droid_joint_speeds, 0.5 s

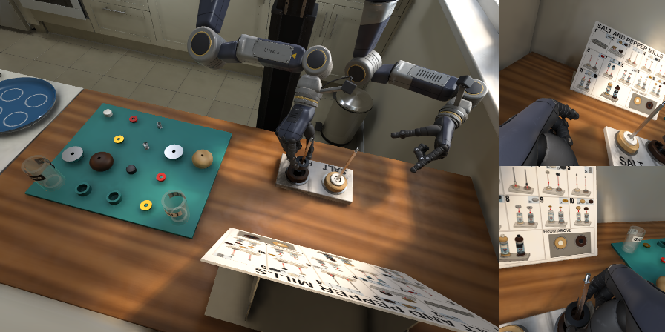R joints -10 47 -69 79 -1 -89 120, 504 124 938, 27 38 -88, 81 -58 0, 19, tips 15 22 124, 15 69 126, 7 45 62, -10 43 56, -22 42 51. L joints 79 15 -18 84 71 -93 -12, 403 391 951, 30 -81 -50, -94 -34 0, 72, tips 15 12 123, 15 -106 124, 6 -44 74, -10 -40 66, -22 -39 59. Torso joints 652. Base. Camera 928 48 1463, -57 -8 -82, -24 97 7

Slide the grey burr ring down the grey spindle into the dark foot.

[0.06, -0.09, 0.10, -0.07, 0.16, 0.20, -0.05, 0.95, 0.000, 0.000, 0.000, 0.000, 0.000, 0.000, 0.000, 0.000, 0.000, 0.000, 0.000, 0.000, 0.000, 0.000, 0.000, 0.00, 0.00, 0.00, 0.00, 0.00, 0.00, 0.00, 0.25, 0.000, 0.000, 0.000, 0.000, 0.000, 0.000, 0.000, 0.000, 0.000, 0.000, 0.000, 0.000, 0.000, 0.000, 0.000, 0.000, 0.000, 0.000, 0.000]
